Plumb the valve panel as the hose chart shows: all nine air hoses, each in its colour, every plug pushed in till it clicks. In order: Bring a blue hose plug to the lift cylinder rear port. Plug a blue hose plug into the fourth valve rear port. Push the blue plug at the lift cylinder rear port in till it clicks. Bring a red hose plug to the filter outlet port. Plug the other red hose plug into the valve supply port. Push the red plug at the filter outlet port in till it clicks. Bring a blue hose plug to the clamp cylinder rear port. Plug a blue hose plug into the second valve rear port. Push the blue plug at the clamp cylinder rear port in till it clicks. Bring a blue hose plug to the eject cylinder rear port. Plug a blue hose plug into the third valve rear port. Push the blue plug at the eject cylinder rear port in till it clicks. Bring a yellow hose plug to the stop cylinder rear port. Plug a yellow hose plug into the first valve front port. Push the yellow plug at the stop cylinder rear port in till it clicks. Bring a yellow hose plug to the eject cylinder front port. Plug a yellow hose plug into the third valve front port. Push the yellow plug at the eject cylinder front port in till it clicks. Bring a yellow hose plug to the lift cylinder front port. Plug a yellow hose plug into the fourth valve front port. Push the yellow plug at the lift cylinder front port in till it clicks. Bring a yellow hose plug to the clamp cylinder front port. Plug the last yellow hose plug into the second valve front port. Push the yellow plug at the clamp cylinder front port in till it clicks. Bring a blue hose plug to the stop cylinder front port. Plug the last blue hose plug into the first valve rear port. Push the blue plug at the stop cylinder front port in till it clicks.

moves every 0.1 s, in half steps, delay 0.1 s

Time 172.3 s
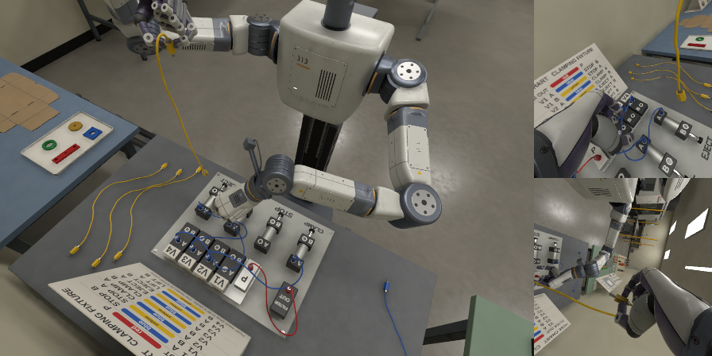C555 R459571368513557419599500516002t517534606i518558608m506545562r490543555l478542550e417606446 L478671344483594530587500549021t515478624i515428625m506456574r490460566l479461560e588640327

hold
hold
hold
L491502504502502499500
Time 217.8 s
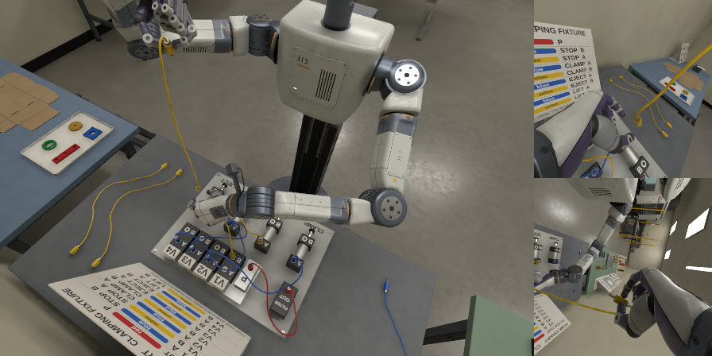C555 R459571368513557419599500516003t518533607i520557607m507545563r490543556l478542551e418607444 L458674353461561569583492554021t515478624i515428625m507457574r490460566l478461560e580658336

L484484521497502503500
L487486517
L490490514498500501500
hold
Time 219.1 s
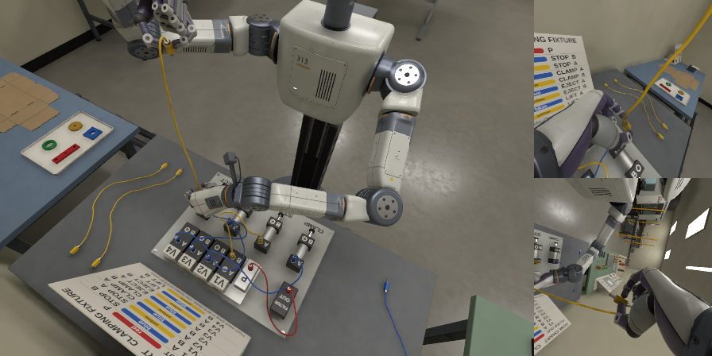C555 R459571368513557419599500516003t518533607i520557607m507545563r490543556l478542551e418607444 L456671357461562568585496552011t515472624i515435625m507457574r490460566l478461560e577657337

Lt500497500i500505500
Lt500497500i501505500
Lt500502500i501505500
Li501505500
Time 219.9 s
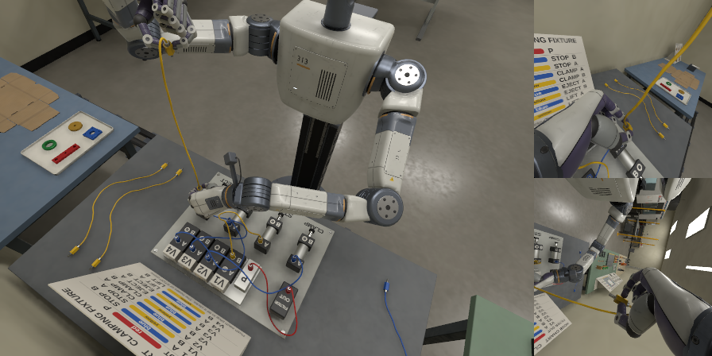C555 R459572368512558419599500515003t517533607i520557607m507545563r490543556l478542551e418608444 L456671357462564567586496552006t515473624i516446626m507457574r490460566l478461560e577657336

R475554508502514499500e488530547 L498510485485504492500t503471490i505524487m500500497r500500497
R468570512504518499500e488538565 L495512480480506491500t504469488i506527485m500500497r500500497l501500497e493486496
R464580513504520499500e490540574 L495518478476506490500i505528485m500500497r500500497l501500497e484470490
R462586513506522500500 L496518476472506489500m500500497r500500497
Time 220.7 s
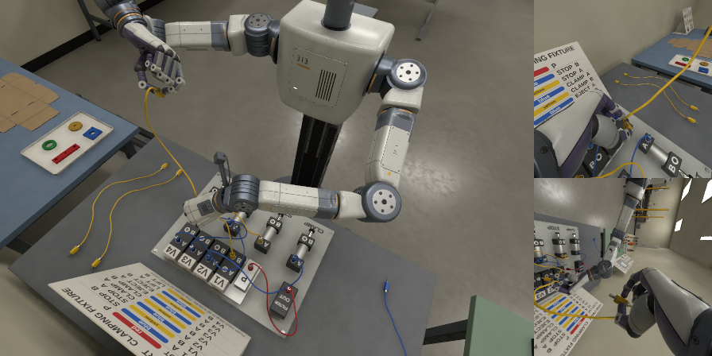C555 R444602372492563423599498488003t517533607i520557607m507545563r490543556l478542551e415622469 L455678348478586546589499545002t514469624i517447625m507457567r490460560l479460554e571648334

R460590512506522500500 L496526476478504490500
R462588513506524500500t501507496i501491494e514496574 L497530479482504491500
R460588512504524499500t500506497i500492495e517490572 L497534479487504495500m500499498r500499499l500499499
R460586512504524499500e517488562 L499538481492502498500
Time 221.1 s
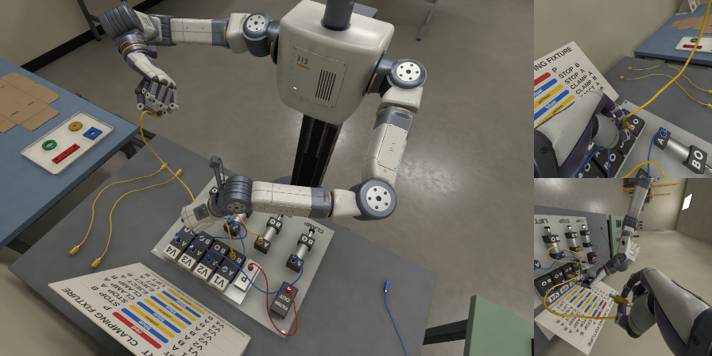C555 R436620375480566428596498471003t517533607i520557607m507545563r490543556l478542551e417624484 L455684343485593533591500542002t514469624i517447625m507457565r490459557l479460552e567646334

R460588511506522500500i501492495e515488553 L501542482496500499500
R460588511506524500500t500507496i502491494 L500542484t505470488m500499499r499499499l500499499
R460588511506524500500t500506497i502492495 L498542485
R460588512505524497500 L497536487
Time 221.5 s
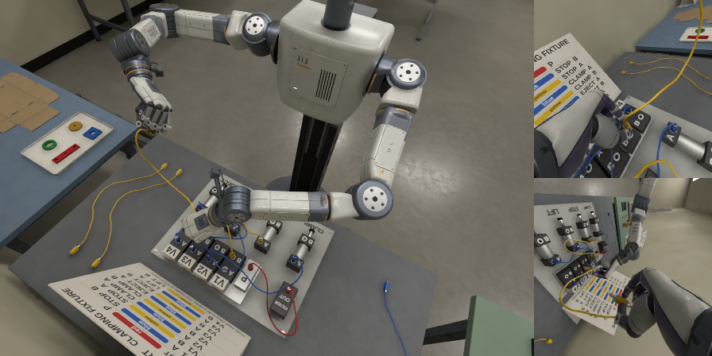C555 R427639378469569435590499456003t517533607i519557607m507545563r490543556l478542551e420621496 L455693339486594531591500541003t514469624i517447625m507455563r490458556l478458551e567648335

R462584511505522497500t500508496i502490494 L499528489
R464576511504520499500t500507496i501491494 L500520492
R471562509504516501500 L500512494
R478544505504512501500
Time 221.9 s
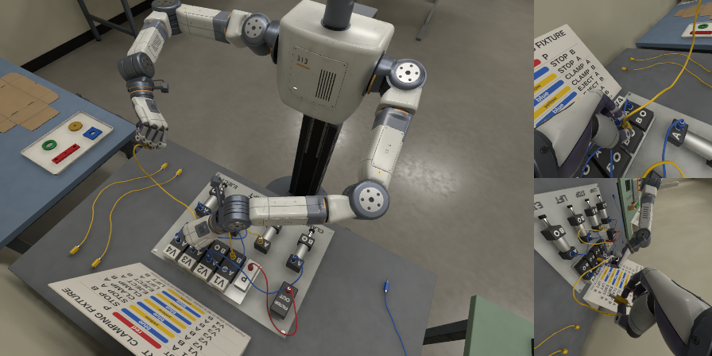C555 R419655380461572442582499443003t517533607i518557607m507545563r490543556l478542551e422620500 L454698337486594531591500541003t514469624i517447625m507455563r490458556l478458551e566651337

R487530503502508500500t500506497i502492495 L500502500t506471488r500499500
R495514503
R498506501500502500500
R500500500
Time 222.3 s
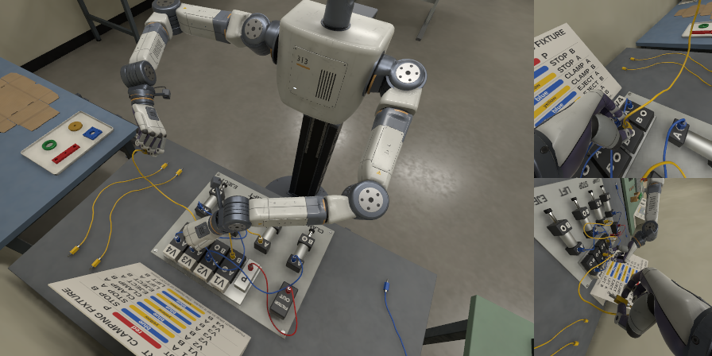C555 R416661381458572445579500439003t517533607i519557607m507545563r490543556l478542551e423620501 L454699337486594531591500541003t515469624i517447625m507455563r490457556l478458551e566651337

hold
hold
L500506500498500500500
L498512500496500501500
L498518500495500503500
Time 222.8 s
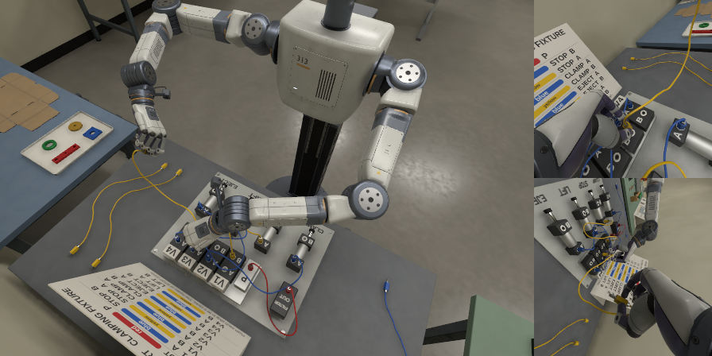C555 R416661381458572445579500439003t517533607i519557607m507545563r490543556l478542551e422620501 L454699337486594530591500541003t515469624i517447625m507455563r490457556l478458551e566651337

L498518500495500503500
L498518500496500501500t504469487i506531483
L500516500
L500514500
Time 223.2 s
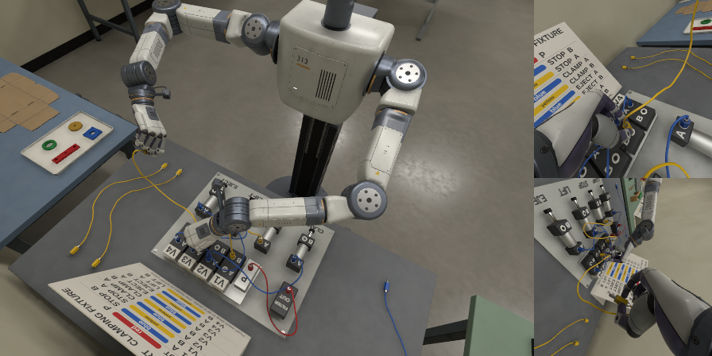C555 R416661381458572445579500439003t517533607i519557607m507545563r490543556l478542551e422620501 L454703336485595527591503541003t514469624i517447625m507455563r490457556l478458551e566653338

L500512500
L500512500
L500514500
L500514500
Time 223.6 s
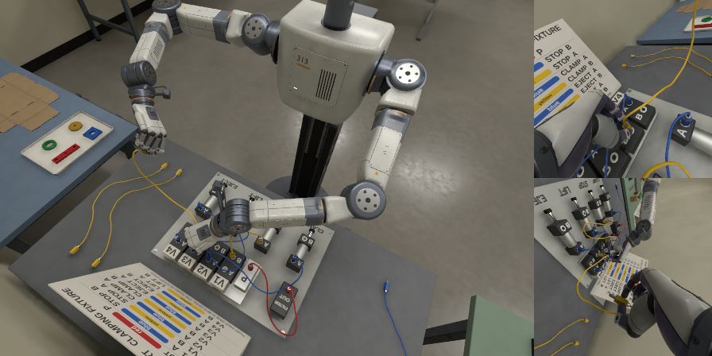C555 R416661381457572445579500439003t517533607i519557607m507545563r490543556l478542551e422620501 L454705336484595527591503541003t514469624i516447625m507455562r490457556l478458551e566654338

L502518499
L502520499
L502522499
L502522499
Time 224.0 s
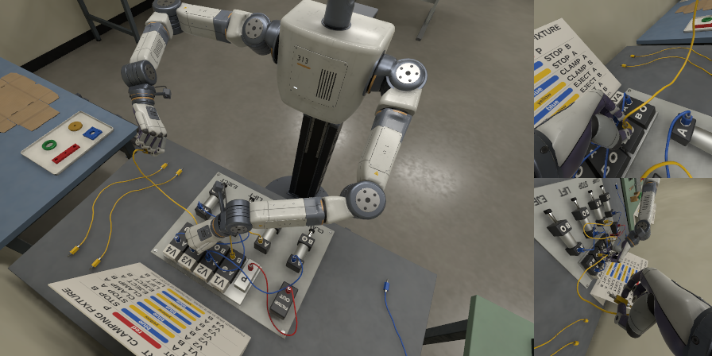C555 R417660381457572445579500439003t517533607i519557607m507545563r490543556l478542551e422620501 L454706336484595527591504541003t514469624i516447625m507455562r490457556l478458551e566655339

hold
hold
hold
L503522497
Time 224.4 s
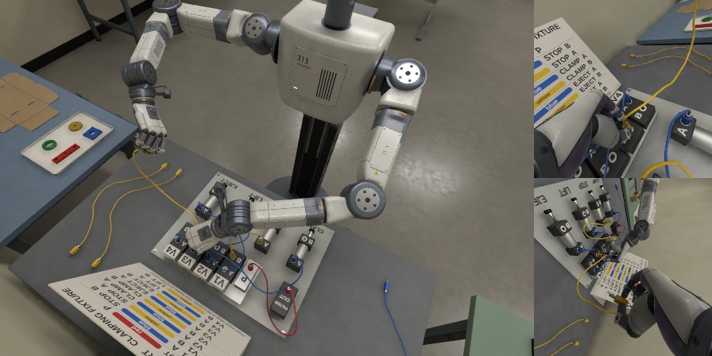C555 R417660381457572445579500439003t517533607i519557607m507545563r490543556l478542551e422620501 L454707336483595527591504541003t514469624i516447625m507455562r490457556l478458551e566655339

L505528497
L505532497
L505538497
L505542497e499508504
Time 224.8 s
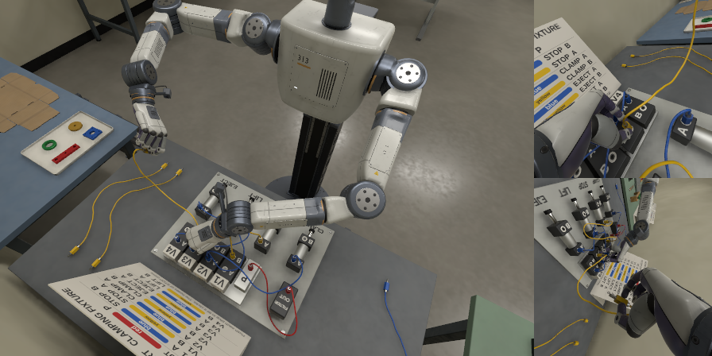C555 R417660382457572445579500439003t517533607i519557607m507545563r490543556l478542551e422620501 L454707336483595526591505541003t515469624i517447625m507455562r490457556l478458551e566656339

L507544498
L505538497
hold
L505526497
L502516499
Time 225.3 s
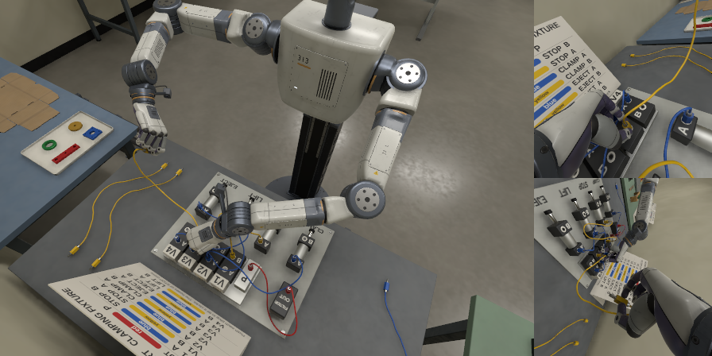C555 R417660382457572445579500439003t517533607i519557607m507545563r490543556l478542551e422620501 L454708336482595526591506541003t515468624i516447626m507455561r490457556l478458551e566656339

L500516498
L502516499
hold
hold
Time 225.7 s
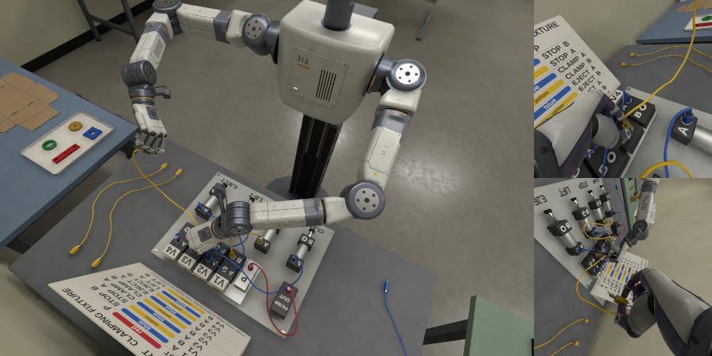C555 R417660381457572445579500439003t517533607i519557607m507545563r490543556l478542551e422620501 L454708336483595527591504541003t515468624i516446626m507455561r490457556l478458551e566655339

hold
hold
Rt499508497i501490494 L502510499t503471489i506530485
Rt500510495i502489492 L502504499t502483494i503515493m500500504r500502502l501502502
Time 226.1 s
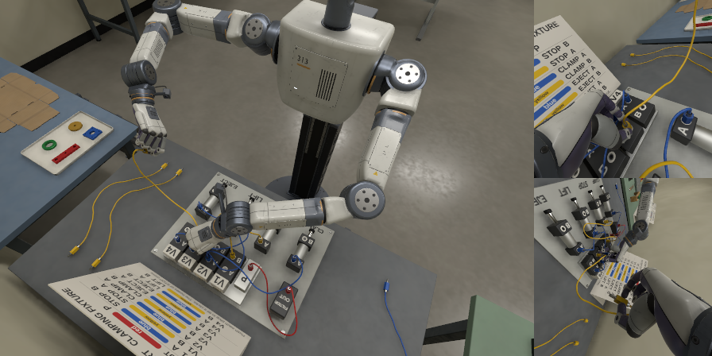C555 R416660381457572445579500439003t517533607i519557607m507545563r490543556l478542551e423620501 L454708336483595526591504541003t515468624i516446626m507455562r490457556l478458551e566655339

Ri502488492 Lt501501500i500494499m499501509r500501504l501502506
R500502498 L501504496t500509500i498483499m499499509r500502505
R504508493498500501500 L501500494t500511501i497482500m499500510r500501504l500501503
R508518484495502505500 L502496490i498484500m500499508r500500502l500500502
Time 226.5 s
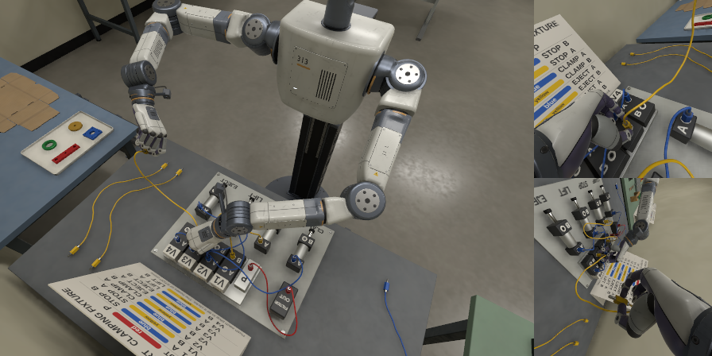C555 R417660381457572445579500439003t516533607i522556607m507545563r490543556l478542551e422620501 L454708336484595526591504541012t515473624i516435625m506457569r490459561l479460556e566655339

R516532469489502510500 L504490484t500503500i499490499m500499508r500500502l500500502
R523544458484502513500 L505480479r500500502
R532552455482502516500 L506464477i499497500m500498504r500500502l500500502
R539552458479502517500t502512493 L508452477i499499500m500499501r500500502
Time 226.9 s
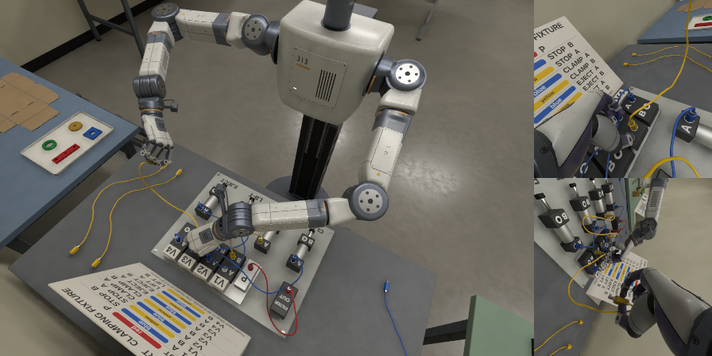C555 R420667374452564440578500437003t516533607i523556607m507545563r490543556l478542551e422624498 L455705334485595527591503541022t515478624i515425624m506456577r490459564l478460558e567654338

R552550468480500515500t502515492i499487491 L506444483500504500500i499500501m500500498
R560546482482500516500t503517490i500485489e514572493 L505444489502510500500i499501501l501501501
R565542498482502516500t502512493i500488492m500500499l500500499 L503448497502516499500i499502501m500500498r500501501
R574542517482504514500t502510495i502489493 L501462504502524499500m500500498
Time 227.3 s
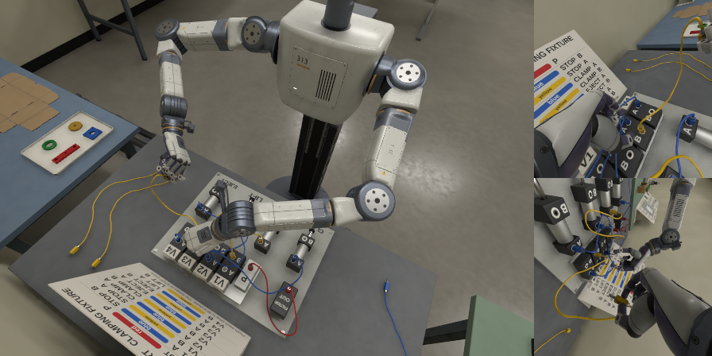C555 R431677368445550433578501437003t517533607i519557607m507545563r490543556l478542551e422636494 L457694331486595528593503537023t515478624i514425625m506456576r490459565l478461560e568649335

R578540526482502514500t501511494 L497472512502530499500i500503500
R577540532484502513500 L496480517502536499500i501503500
R567540529487502511500m500500501l500500501 L493486519502538499500
R557542527489502510500 L494490517502536499500
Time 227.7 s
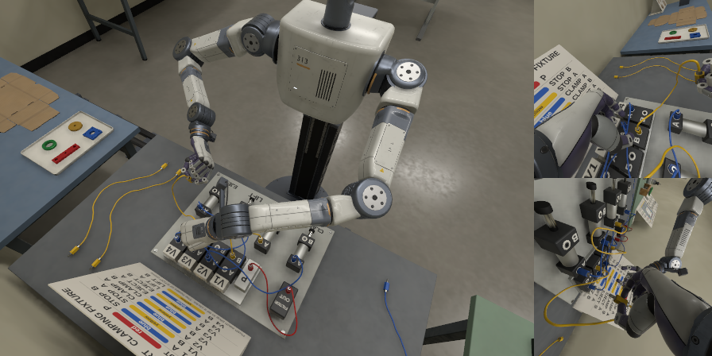C555 R446684373440537429577499436003t517533607i520557607m507545562r490543555l478542550e432655500 L456689334494595532599501516021t515478624i515427626m506456574r490460566l479461560e565646335

R545544524492502508500 L495492513502528499500
R536546521494502507500 L498494508502520499500
R530544518494500507500 L499496504502512499500
R525538515495500505500
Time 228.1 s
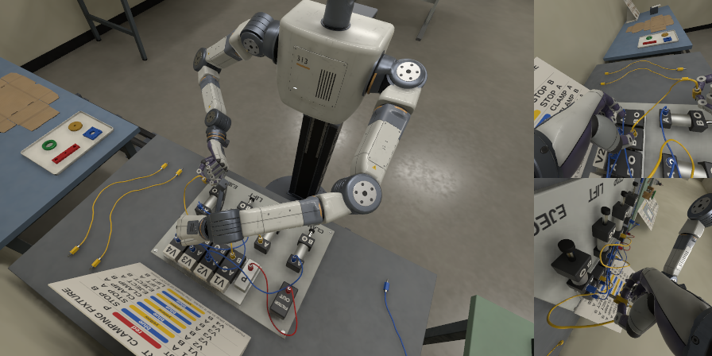C555 R455693378438530428576500435003t517533607i520557607m507545563r490543555l478542551e448668507 L456687336501594534600500497021t515478624i515428626m506456574r490460566l479461560e559645338

R520532511495500503500 L500500502500502500500
R515524508
R509514504500500502500
hold
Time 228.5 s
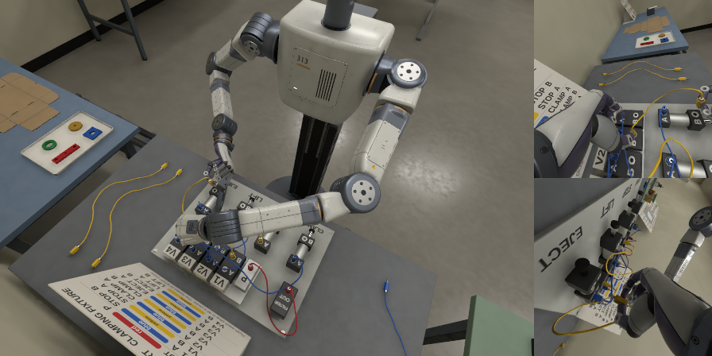C555 R459699380437526427576500435003t517533607i520557607m507545563r490543555l478542551e458674511 L456687336501594534600500496021t515478624i515428626m506456574r490460566l479461560e558645338

hold
hold
R494500499498500500500
R490500499497500497500
R490508499
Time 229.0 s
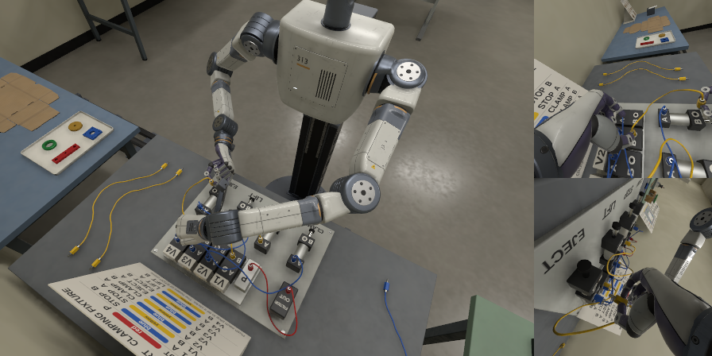C555 R459699380437526427576500435003t517533607i520557607m507545563r490543555l478542551e459675511 L456687336501594534600500496021t515478624i515428626m506456574r490460566l479461560e558645338

R494514499499500498500
R496522499
R498524500498500500500
R500524500498500500500
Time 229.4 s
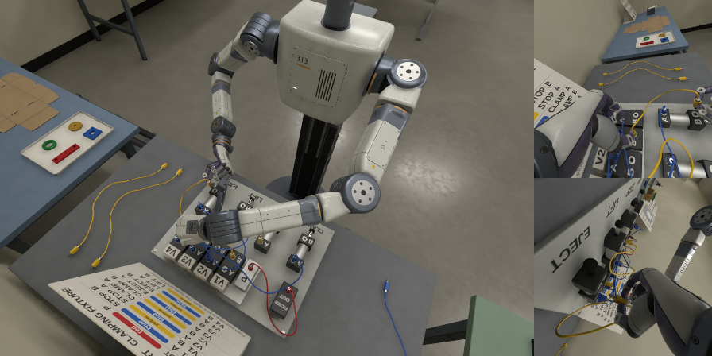C555 R457702380437526427576498435003t517533607i520557607m507545563r490543555l478542551e461676512 L456687336501594534600500496021t515478624i515428626m506456574r490460566l479461560e558645338

R502522500
R504514501
R506506500500500498500
R508500500
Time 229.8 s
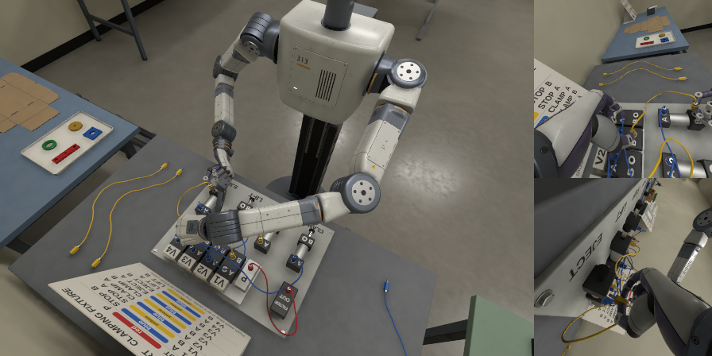C555 R457706380437525426576497435003t517533607i520557607m507545563r490543555l478542551e465678512 L456687336501594534600500496021t515478624i515428626m506456574r490460566l479461560e558645338

R508498500
R506500500
R502502500
R500506500
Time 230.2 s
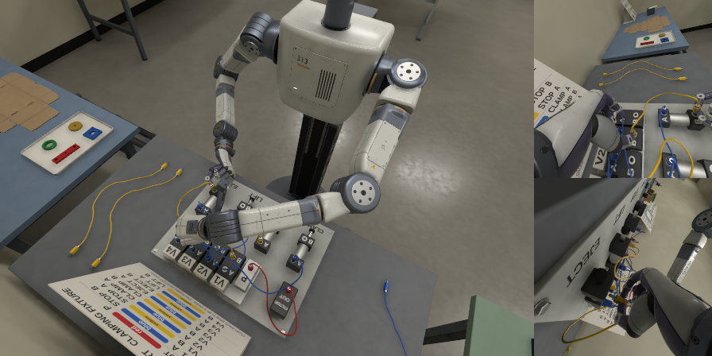C555 R459706380438526426576496435003t517533607i520557607m507545563r490543555l478542551e465678512 L456687336501594534600500496021t515478624i515428626m506456574r490460566l479461560e558645338

R500508500
R501510502
R503510505
R503512505
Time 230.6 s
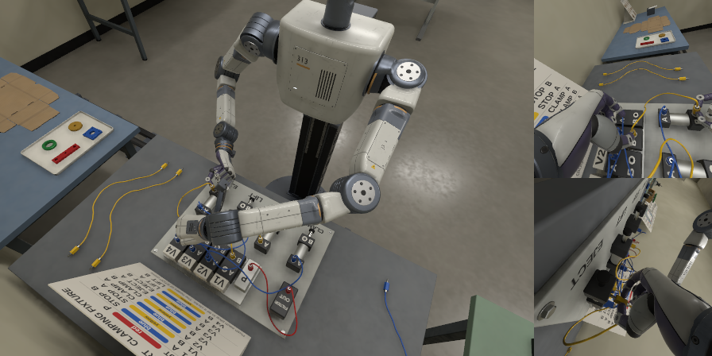C555 R459707380438526426576496435003t517533607i520557607m507545563r490543555l478542551e466679512 L456687336501594534600500496021t515478624i515428626m506456574r490460566l479461560e558645338

R501514504t502513493i501487491l501500500
R499518504t503516491i502485489 L500502500
R499518504t504518489i502483487
Rt505520488i504481486
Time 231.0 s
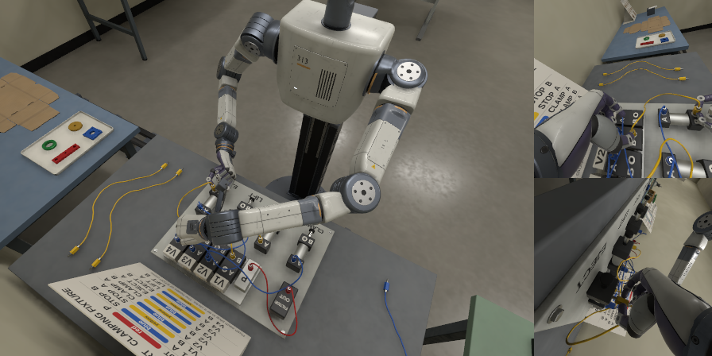C555 R459709381438526426576496435003t515533607i519557607m507545563r490543555l478542551e468680512 L456687336501594534600500496021t515478624i515428626m506456574r490460566l479461560e558645338

Rt505523486i505479484
R500504500t505524485i505478483
R500498500
hold
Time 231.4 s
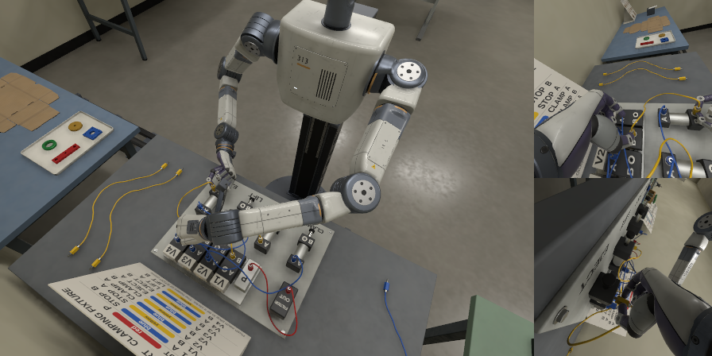C555 R459709381438525426576496435003t515533607i519557607m507545563r490543555l478542551e468680512 L456687336501594534600500496021t515478624i515428626m506456574r490460566l479461560e558645338

hold
hold
R502496499t504519489i504483487
Rt501507497i501493497
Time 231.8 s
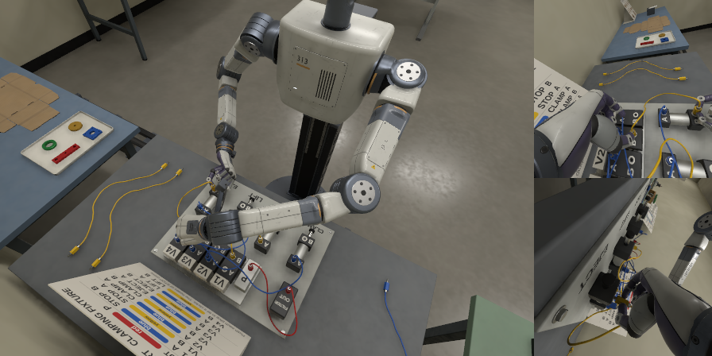C555 R459709381438526426576497435003t516533607i519557608m507545563r490543555l478542551e468679512 L456687336501594534600500496021t515478624i515428626m506456574r490460566l479461560e558645338

Rt500499500i500501500
R502496500t500496501i500503500
R503494505t500495500i500505499
R506494508t500490500i499512500m500499505r500498504l500498504
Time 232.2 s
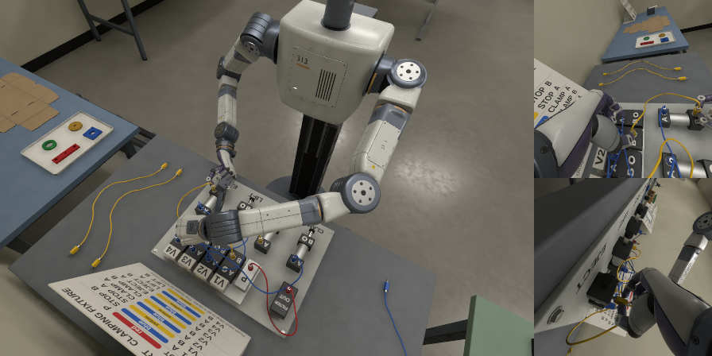C555 R460708381438526426576496435007t516531608i519559608m507545563r490543555l478542551e468679512 L456687336501594534600500496021t515478624i515428626m506456574r490460566l479461560e558645338

R508488510502498499500t501494500i499509500m500498507r500499503l500499503
R508480510507494496500t501498499m500498507r500498506l501498506
R504466507514490493500i499501500m500500506l501500503
R502456500519488488500m500500504l500500503
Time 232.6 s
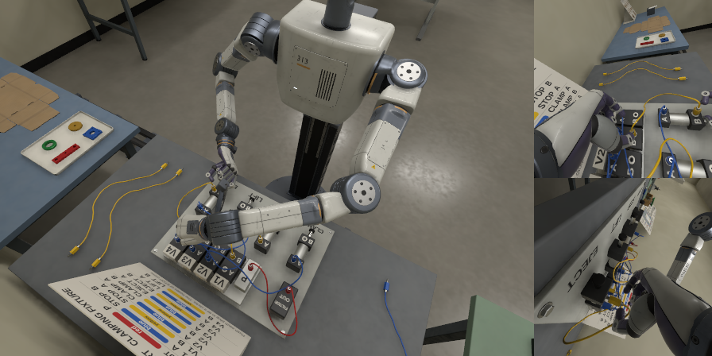C555 R461705383440530426577497437017t516524607i518569608m507543570r490541561l478539556e464676514 L456687336501594534600500496021t515478624i515428626m506456574r490460566l479461560e558645338

R498448493524484486500m500500503r500500502l500500502
R490444489527482484500r500500502l500499503
R486446490528482487500r500500502l500500501e383378441
R486452490528484487500r500500502l501500501e414390447
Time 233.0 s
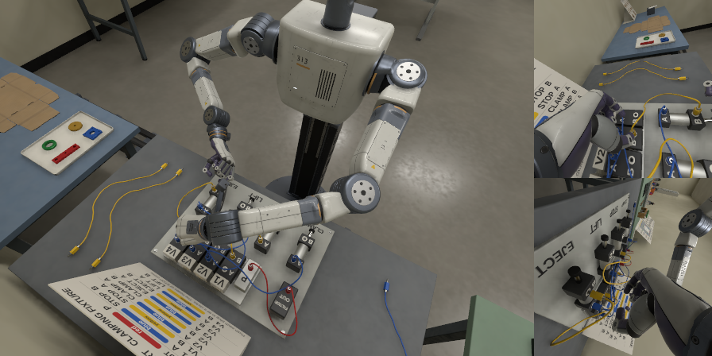C555 R461695382452547426584499445017t517525607i517569608m507543574r490540564l478539559e437657506 L456687336501594534600500496021t515478624i515428626m506456574r490460566l479461560e558645338

R485458494528486487500r500500502e439404456
R478466498527488484500
R472474505529492485500 L501500504e505494495
R465482510531496483500 L500500515
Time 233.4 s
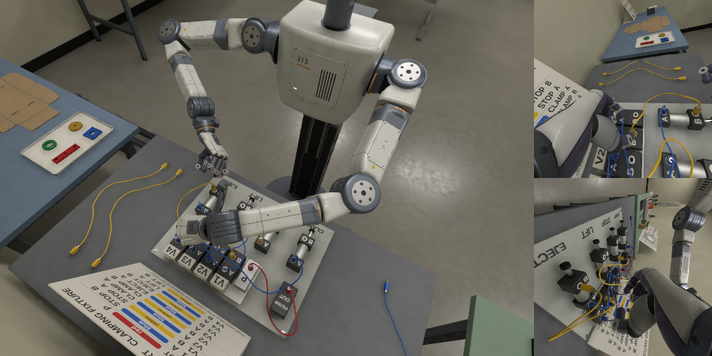C555 R457688381464565433589501454016t517525607i517569608m507543574r490540566l479539559e424637497 L456687336501594534600500496021t515478624i515428626m506456574r490460566l479461560e558645338

R463490515534498482500 L503500530500502500500
R460498521534500482500 L503500546
R457500522534500482500 L505502563500504500500
R455502522535502482500 L506504580500506500500
